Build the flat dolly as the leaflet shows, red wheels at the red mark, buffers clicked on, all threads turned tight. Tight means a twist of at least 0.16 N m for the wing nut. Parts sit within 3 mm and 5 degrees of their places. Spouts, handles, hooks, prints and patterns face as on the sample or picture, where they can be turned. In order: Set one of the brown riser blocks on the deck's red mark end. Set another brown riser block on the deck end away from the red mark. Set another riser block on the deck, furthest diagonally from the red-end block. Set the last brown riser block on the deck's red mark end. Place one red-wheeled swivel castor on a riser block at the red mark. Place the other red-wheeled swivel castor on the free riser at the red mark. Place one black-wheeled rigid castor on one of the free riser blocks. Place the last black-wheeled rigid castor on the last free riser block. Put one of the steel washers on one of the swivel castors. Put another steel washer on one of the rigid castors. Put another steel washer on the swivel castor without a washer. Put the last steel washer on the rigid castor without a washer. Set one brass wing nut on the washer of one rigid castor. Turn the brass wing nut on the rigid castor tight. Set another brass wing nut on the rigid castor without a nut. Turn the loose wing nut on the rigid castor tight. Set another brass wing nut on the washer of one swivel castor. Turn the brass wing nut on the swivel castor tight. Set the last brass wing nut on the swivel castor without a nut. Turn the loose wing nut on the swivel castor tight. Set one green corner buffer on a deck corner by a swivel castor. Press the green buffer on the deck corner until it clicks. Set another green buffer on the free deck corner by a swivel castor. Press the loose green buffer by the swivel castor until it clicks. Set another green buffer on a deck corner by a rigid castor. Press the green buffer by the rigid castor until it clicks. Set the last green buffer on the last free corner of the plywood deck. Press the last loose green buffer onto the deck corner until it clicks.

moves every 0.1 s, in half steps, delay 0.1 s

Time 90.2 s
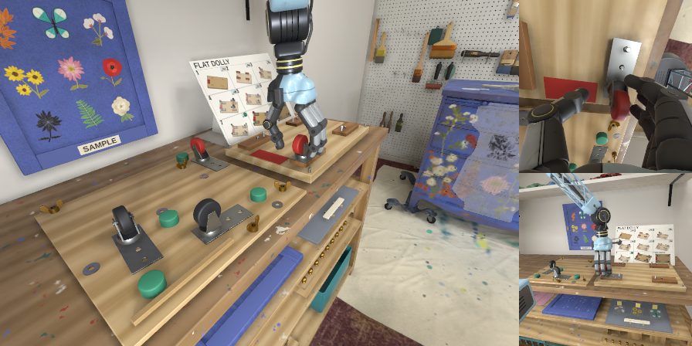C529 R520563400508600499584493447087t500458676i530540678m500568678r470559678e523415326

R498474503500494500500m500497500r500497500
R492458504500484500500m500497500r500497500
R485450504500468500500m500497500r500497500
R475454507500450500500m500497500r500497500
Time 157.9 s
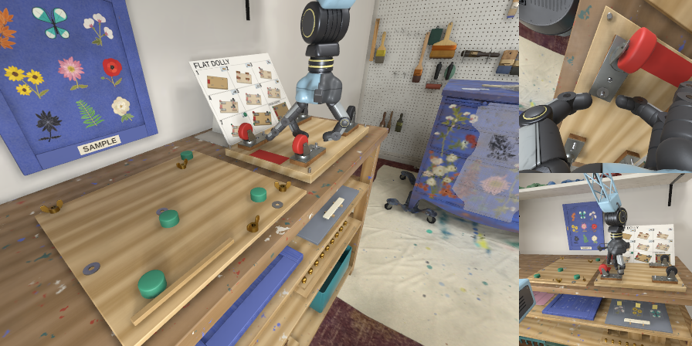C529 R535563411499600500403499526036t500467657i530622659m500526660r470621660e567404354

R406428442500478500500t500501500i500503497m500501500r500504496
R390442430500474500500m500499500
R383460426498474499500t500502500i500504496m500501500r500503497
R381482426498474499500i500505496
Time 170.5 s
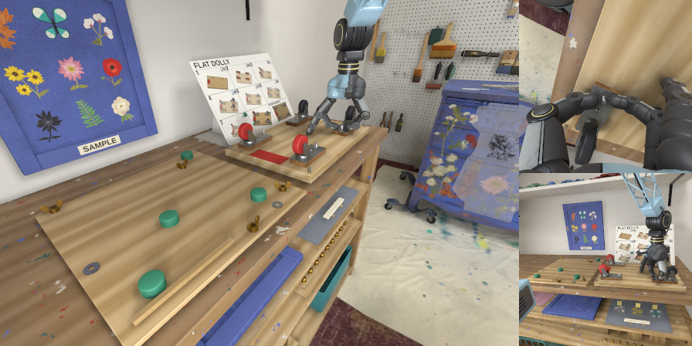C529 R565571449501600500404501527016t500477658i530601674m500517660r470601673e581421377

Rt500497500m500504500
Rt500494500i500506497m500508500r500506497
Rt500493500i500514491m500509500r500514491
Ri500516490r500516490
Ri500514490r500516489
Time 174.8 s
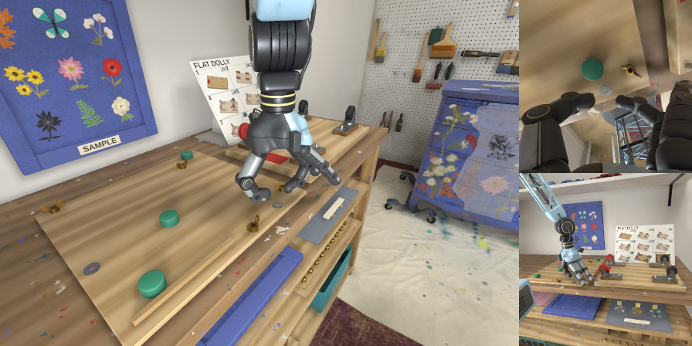C529 R507573356500600500590500544032t500471658i530619662m500526660r470625657e528404308

R500504503
hold
R500506503
R499514502
R499520502
R499524502
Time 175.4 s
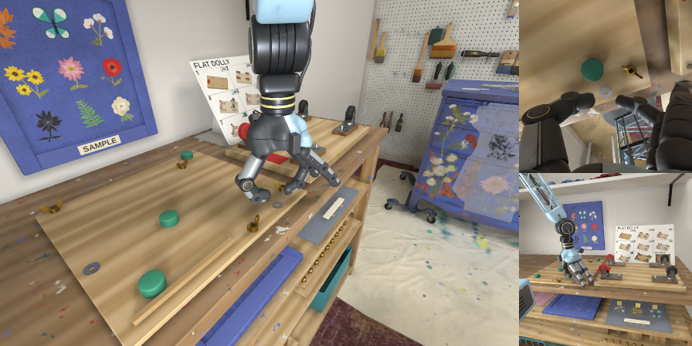C529 R507574355500600500590500544032t500471658i530619662m500526660r470625657e528405309

R500524503
R500522503
R500518503
R502514501
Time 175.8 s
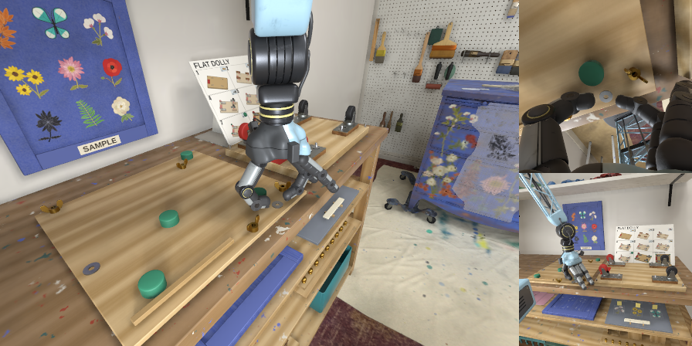C529 R506578356500600500590500544032t500471658i530619662m500526660r470625657e526407311

R502510501
hold
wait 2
R500506503
R500508503
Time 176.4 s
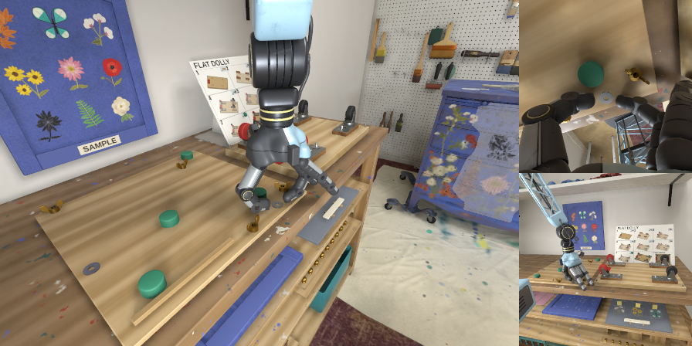C529 R506579355500600500590500544032t500471658i530619662m500526660r470625657e525408312

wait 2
Rt500502500m500498500
Rt500505500m500495500
hold
Rm500496500
Rt500503500m500496500
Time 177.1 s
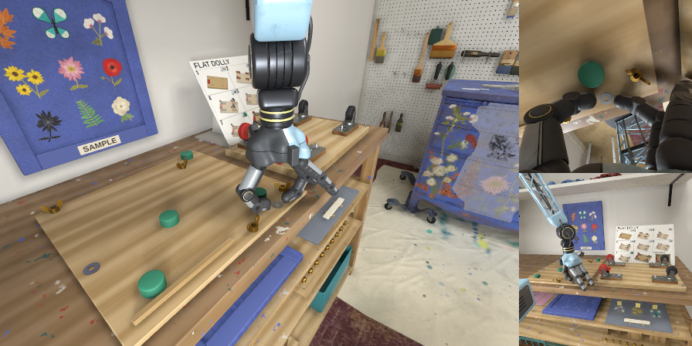C529 R506579355500600500590500544025t500474658i530619662m500523660r470625657e525408313

R503506502m500496500
Rt500503500m500496500
Rt500503500m500496500
Rt500504500m500496500
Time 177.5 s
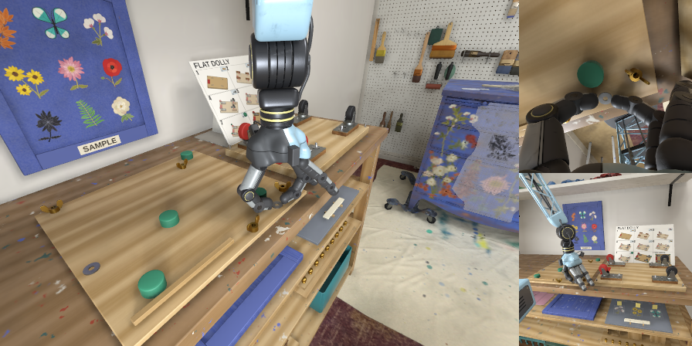C529 R506579356500600500590500544018t500477658i530619662m500518659r470625657e525408313

Rt500499500m500500501
Rt500501499i500505496m500497499r500498502
Rt500502498i500501500m500496497r500493506
Ri500497503m500496498
Rt500503499i500493505m500495498r500492506
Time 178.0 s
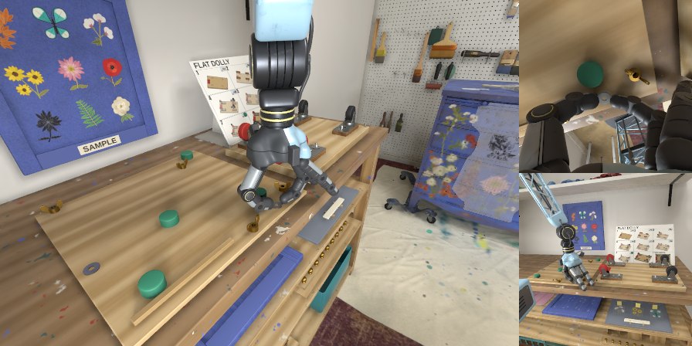C529 R507579356500600500590500544016t500477658i530621661m500517660r470623658e525408313

Ri500492506r500492506
Ri500492506r500492506
Ri500492505r500492505
R500504503r500492505
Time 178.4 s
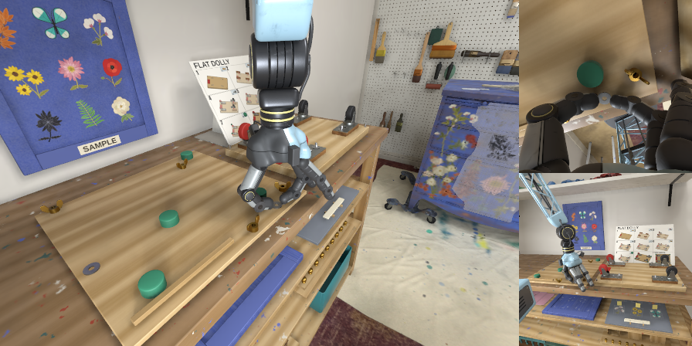C529 R507579356500600500590500544016t500478658i530612667m500517660r470613666e525408313

R500498503i500497502r500492505
R500494503i500495503r500492505
R502492501
R502492501
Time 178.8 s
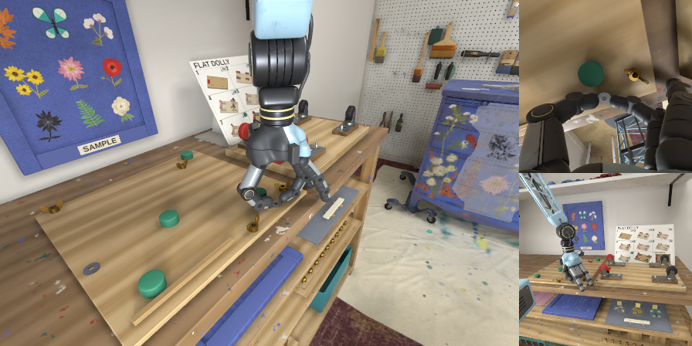C529 R506578356500600500590500544016t500477658i530607671m500517660r470604672e526407312

R500480503
R500464503
R500444503i500498501
R500430507500502500500
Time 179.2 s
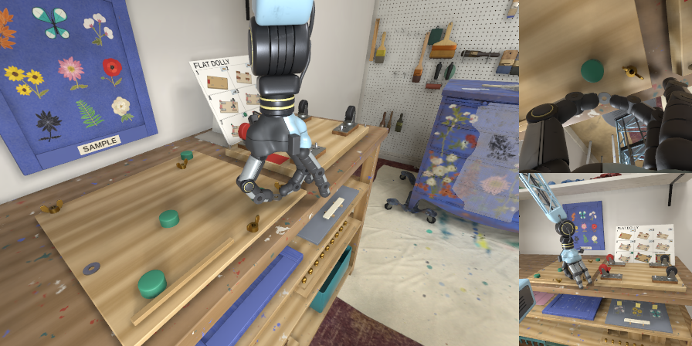C529 R506573355500600500590500545016t500477658i530603673m500517660r470601674e528404308

R500424522500504500500
R499426540498510499500
R496438568498516499500
R493454593498522499500
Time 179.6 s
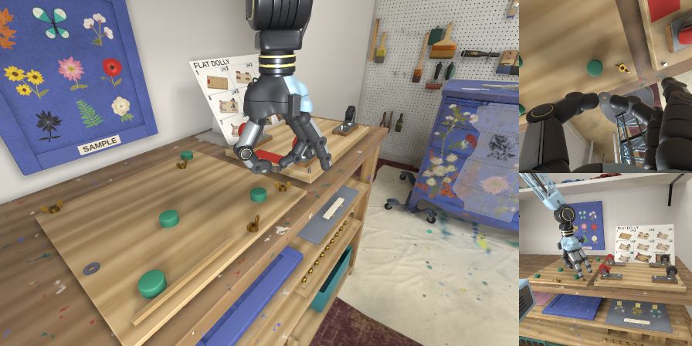C529 R506557359499600500591501541016t500477658i530602673m500517660r470601674e536397301

R491474618498528499500
R490490632501532498500
R489500638501534498500
R490502637500534500500
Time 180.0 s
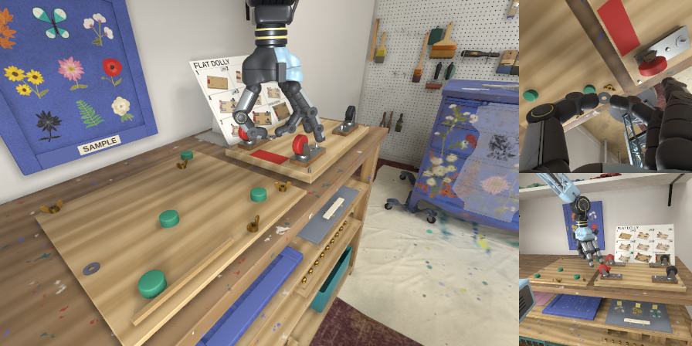C529 R505549381500600500597500523016t500477658i530602673m500517660r470601674e531402308

R490504640500534500500
R490504640502534501500
R490506637502532501500
R490510632502532501500
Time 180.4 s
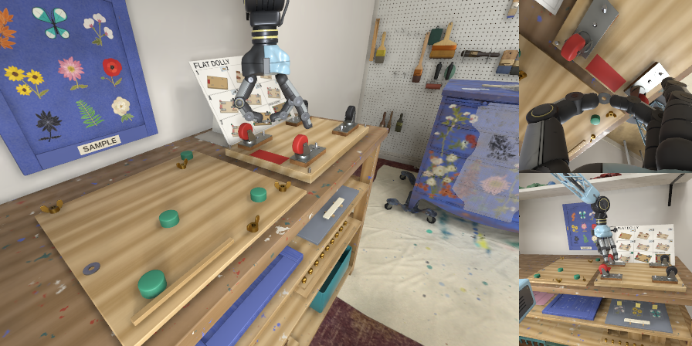C529 R502549413500600499600500496016t500477658i530602673m500517660r470601674e520419328

R491524621502530501500
R491536601502524501500
R492548570503516502500
R495554545503510502500e471524485
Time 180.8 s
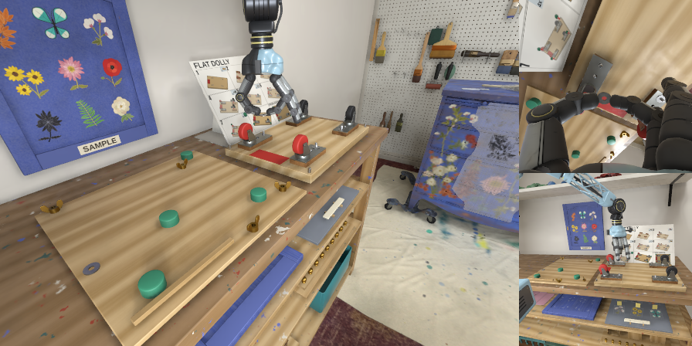C529 R500553433500600499598499478016t500477658i530602673m500517660r470601674e516431341

R497550522
R498540510502502501500
R500526503
R500514503
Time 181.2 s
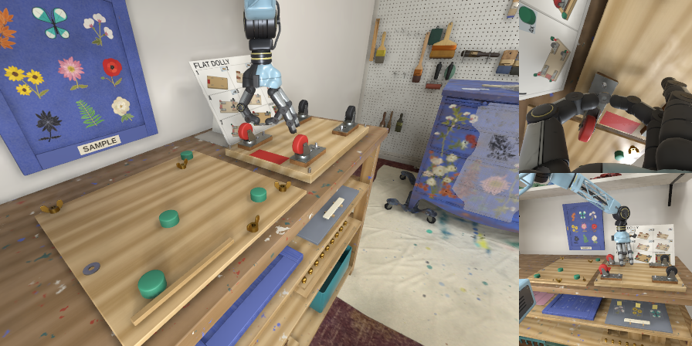C529 R500563439500600499596500473016t500477658i530602673m500517660r470601674e514439347

R499508502
hold
hold
hold
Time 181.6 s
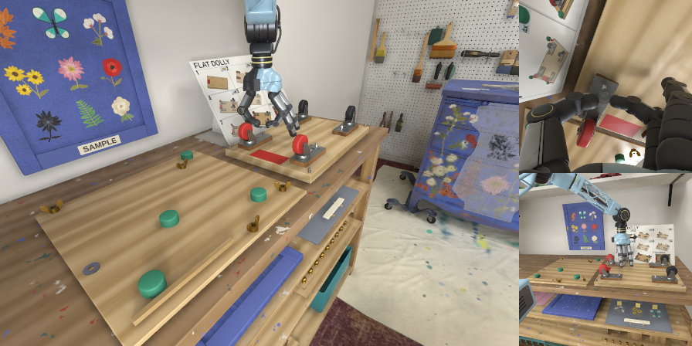C529 R500564439499600500596501473016t500477658i530602673m500517660r470601674e514440347

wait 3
R498502503
hold
hold
R500502503
R502504504
R503508507
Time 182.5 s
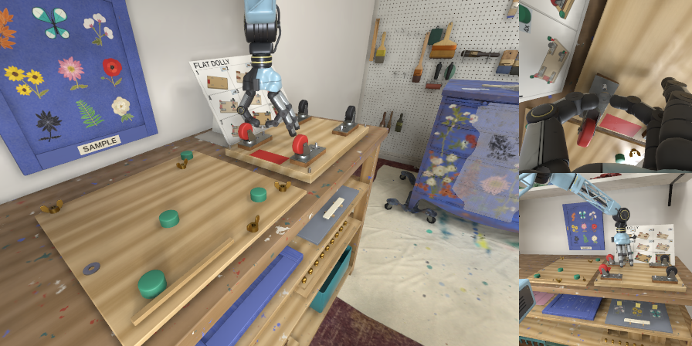C529 R500564439499600500596501473016t500477658i530602673m500517660r470601674e514439347

R500512510501500498500
R500512510
R500512510
R503512510498500499500
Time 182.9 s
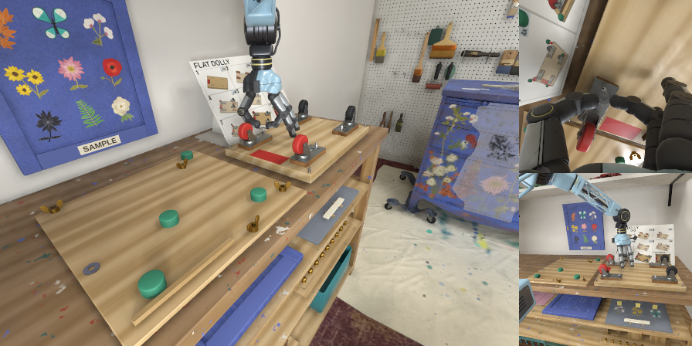C529 R500566441500600500596500473016t500477658i530602673m500517660r470601674e513441348

R501512508
R501510506
R499508504
R500508503
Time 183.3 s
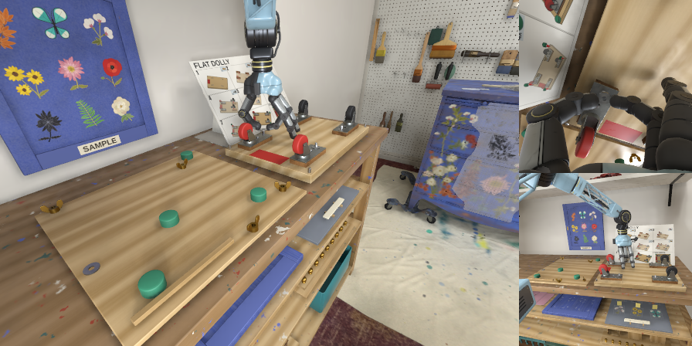C529 R501567441500600500596499473016t500477658i530602673m500517660r470601674e513442349

R498512503
R499514502
R499514502
R500514503
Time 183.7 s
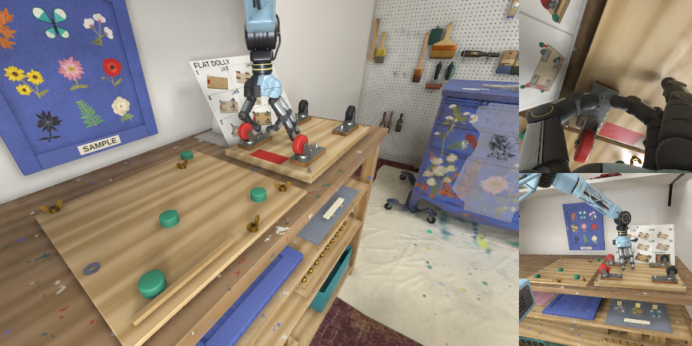C529 R500569441500600500596499473016t500477658i530602673m500517660r470601674e513443350

R499514504
R499514504
R499512504
hold
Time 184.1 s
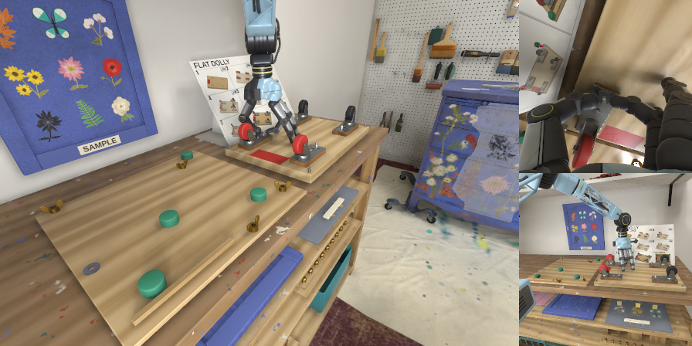C529 R500571441500600500596499473016t500477658i530602673m500517660r470601674e513444350

R500504503
hold
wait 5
Ri500499500m500496499
Rt500501500m500499500
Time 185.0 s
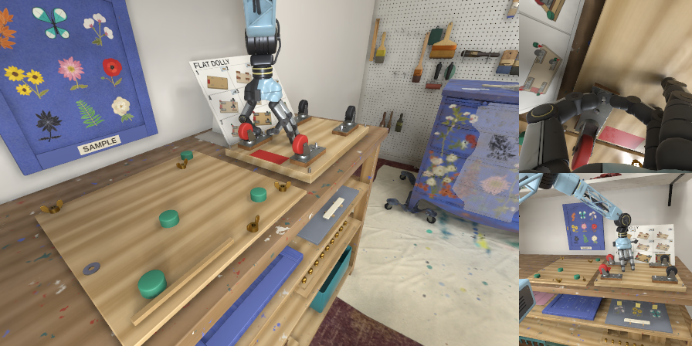C529 R501572441500600500596500473016t500477658i530602673m500517660r470601674e513445350

Rt500499500i500501500m500501500
Ri500501500
Rt500498500m500502500
Rt500498500m500502500
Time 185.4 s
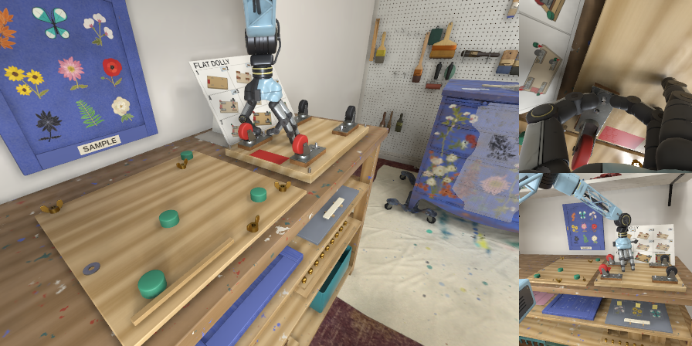C529 R501572441500600500596500473017t500477658i530602673m500517660r470601674e513445350

Rt500496500m500504500
Rt500494500i500507495m500508500r500508495
Ri500514491r500515490
Ri500516490r500516489
Ri500515489r500515489
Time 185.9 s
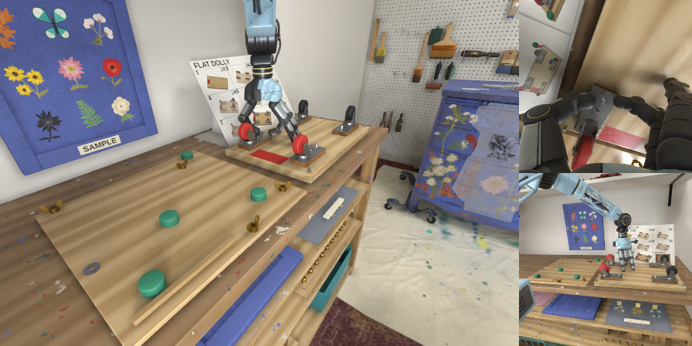C529 R501572441500600500596500473030t500471658i530611668m500525660r470610668e513445350

Rt500501500i500509492r500510492
Rt500501500i500505496r500507494
R498500503i500503497r500505496
R499494502i500506495
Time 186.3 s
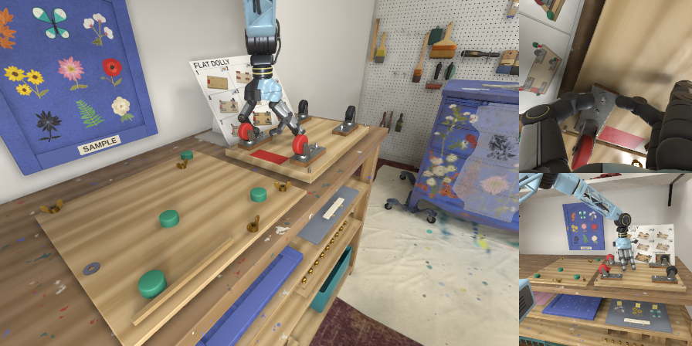C529 R501572441500600500596500473032t500471658i530618662m500526660r470621659e513445350

R499478502
R498462496i500505496
R488440482500496500500i500503497
R478426462500494500500
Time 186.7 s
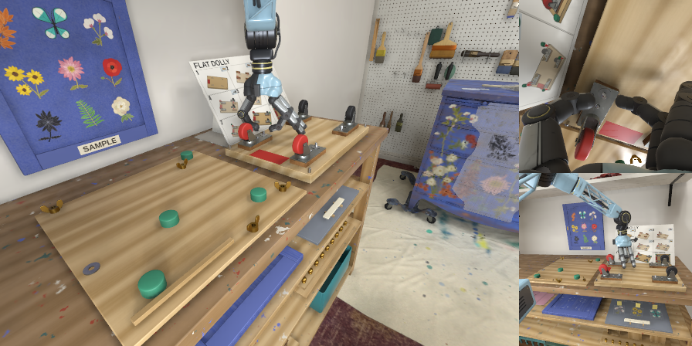C529 R500567441500600500596500473031t500471658i530623658m500526660r470625657e513442349

R463416435500490500500
R450416414498488499500i500501499
R440424397498484499500
R435438386498482499500
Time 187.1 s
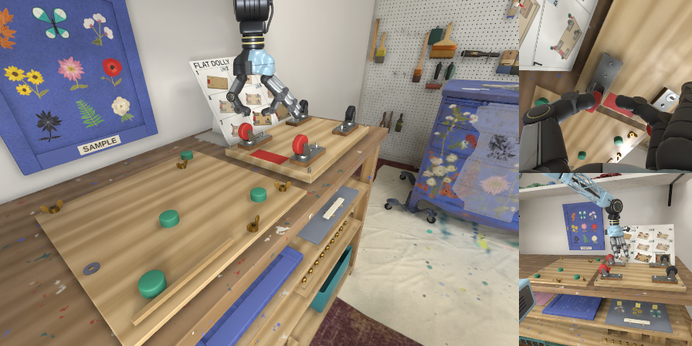C529 R492548426500600500598500481031t500471658i530624657m500526660r470625657e515425330

R433458383498482499500e498436352
R432478381498482499500
R430494380498482499500
R432500381498482499500
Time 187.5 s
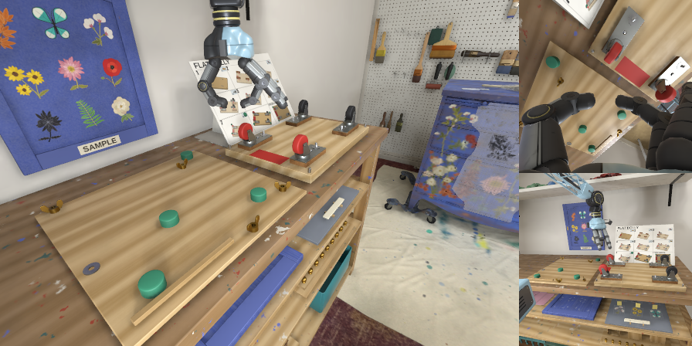C529 R480540404500600501600500492031t500471658i530624657m500526660r470625657e515417315

R433502380498482499500
R432504381498482499500
R432508381498482499500
R433514383498482499500
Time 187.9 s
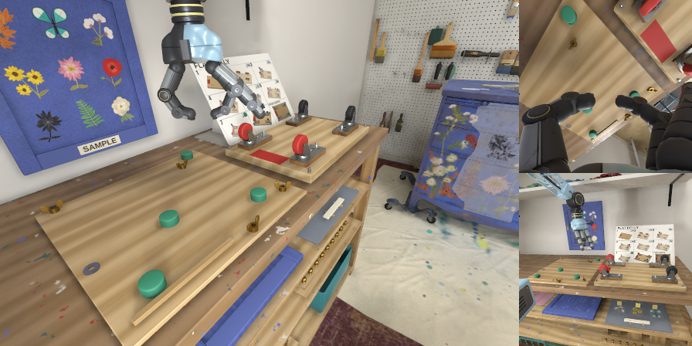C529 R466539379501600501600499505031t500471658i530624657m500526660r470625657e517412298

R433526383499482502500e493504395
R433538383499482502500
R432558381497482500500
R432572381498482499500
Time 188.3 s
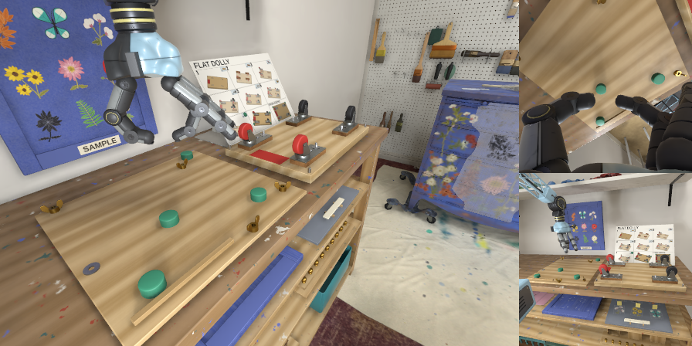C529 R452543354500600501598500518031t500471658i530624657m500526660r470625657e516412284

R434580385500482500500
R437580388499482502500
R444580402499486502500
R455576422499488502500
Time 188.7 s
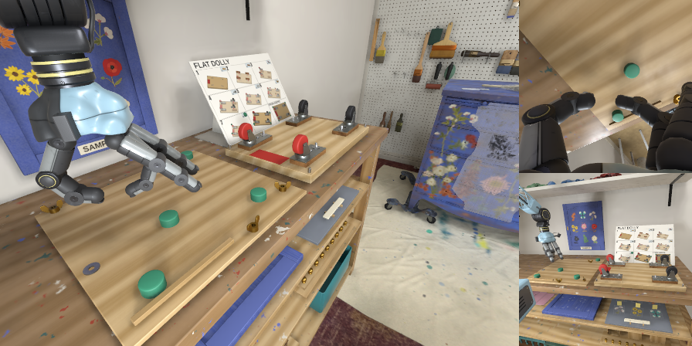C529 R438559329501600501595499530031t500471658i530624657m500526660r470625657e510419274

R471562448499492502500
R483546471499496502500
R494530491
R497516500
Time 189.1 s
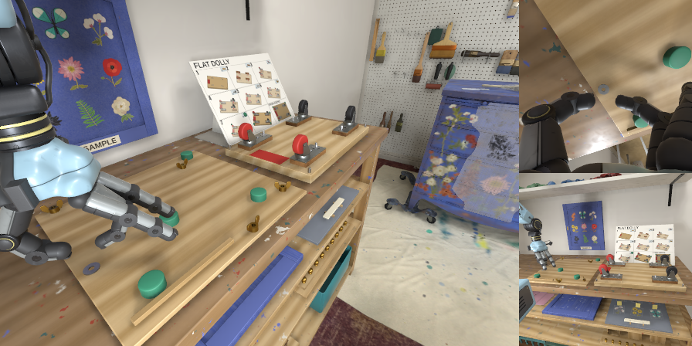C529 R431571316501600500593499536031t500471658i530624657m500526660r470625657e504426269

R502506504
hold
hold
R500502503
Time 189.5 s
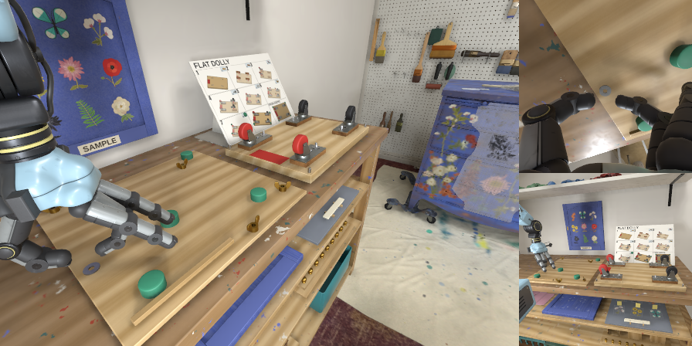C529 R431573316500600500593500536031t500471658i530624657m500526660r470625657e503427269

R500504503
R499510504500498500500
R499518504
R499524504
R499524502
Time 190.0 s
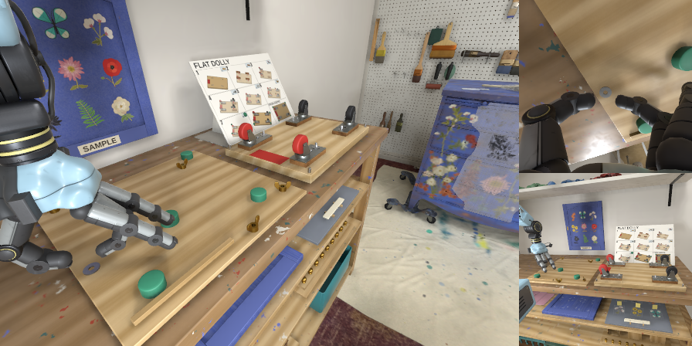C529 R431575316500600500593500537031t500471658i530624657m500526660r470625657e503428269

R500522500
R502516501
R502512504
R502508504
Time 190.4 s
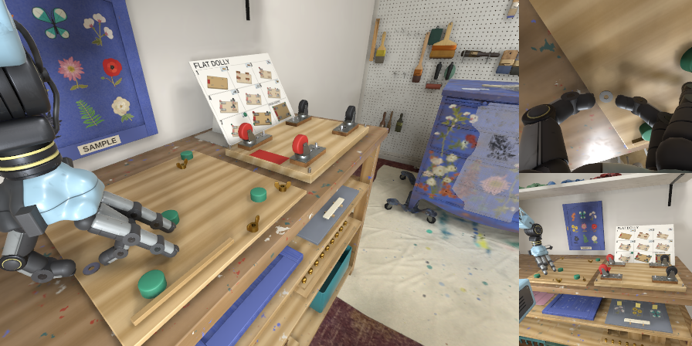C529 R431579316501600500593499537031t500471658i530624657m500526660r470625657e501430270

R500508503
hold
R500506503
hold
hold
Rm500501501
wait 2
Rt500503500m500497500
Rt500505500m500496500
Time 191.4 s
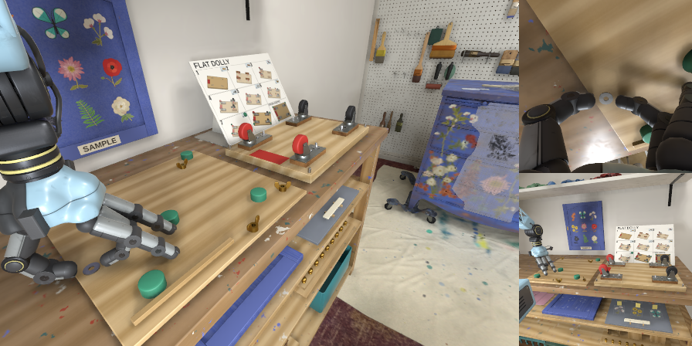C529 R431580316500600500593499537031t500472658i530624657m500526660r470625657e500431270

R500504503
Rm500496500
Rt500503500m500496500
Rm500496500
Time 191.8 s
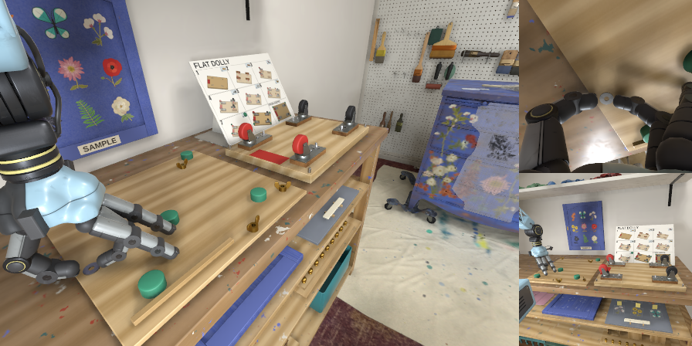C529 R430580316500600500593500537023t500476658i530624657m500522659r470625657e501431270

Rt500503500m500496500
Rt500503500m500496500
Rt500504501m500496501
Rt500499500m500500501
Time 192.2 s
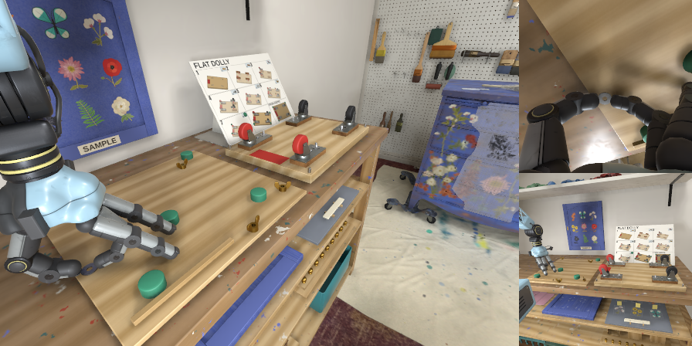C529 R430580316500600500593500537017t500478658i530624657m500518660r470625657e501431270

Rt500501499i500498502m500497498r500498502
Ri500493506m500496497r500493506
Rt500502499
Rt500503499i500492506m500495498r500492506
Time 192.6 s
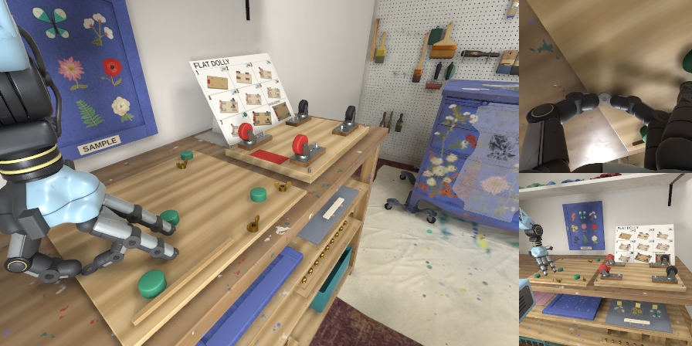C529 R430580316500600500593500537016t500478658i530620661m500517660r470620661e501431270

Ri500492506r500492506
Ri500492506r500492506
R500504503499500502500
R499502502i500492506r500492506
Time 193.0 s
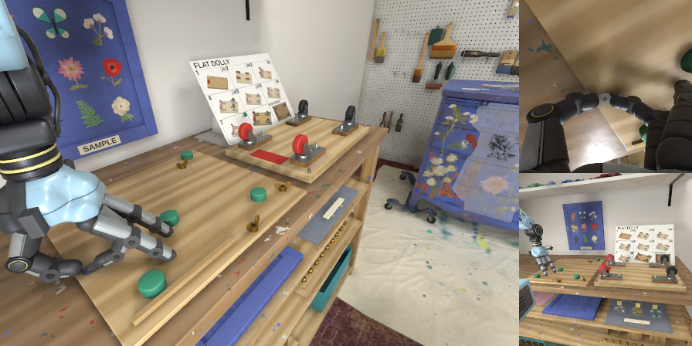C529 R431579316501600501593498537016t500478658i530616664m500517660r470616664e500431270

R499496502
R499492502i500492505r500492505
R499492502i500493504r500492505
R500486503i500494503r500492505
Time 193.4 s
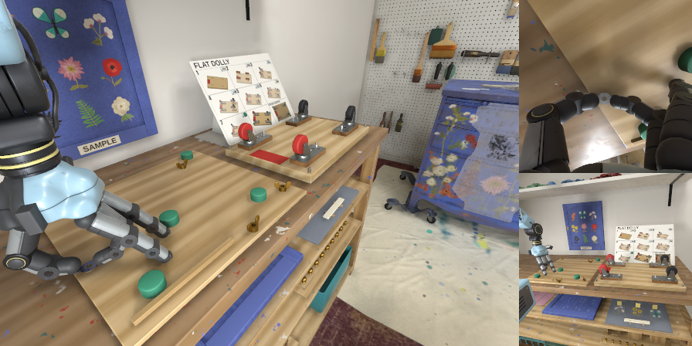C529 R431578316501600500593499537016t500478658i530609669m500517660r470610668e501430270

R502472504i500493504r500492505
R510450514499502502500i500493504
R520432531
R534422556500506500500
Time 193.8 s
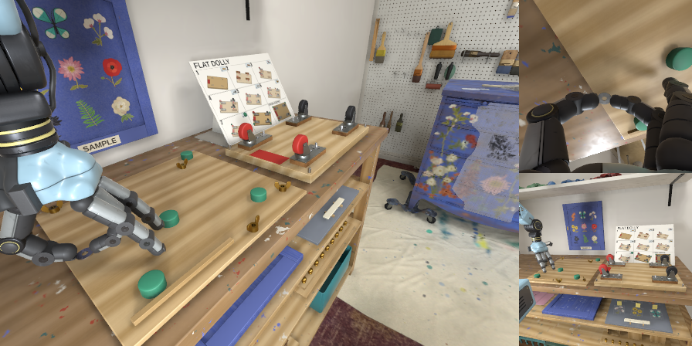C529 R432570317500600500593500536016t500478658i530602673m500517660r470602673e504426270

R548418582498510499500
R560426598498512499500
R567440613498512499500
R571460618500514500500
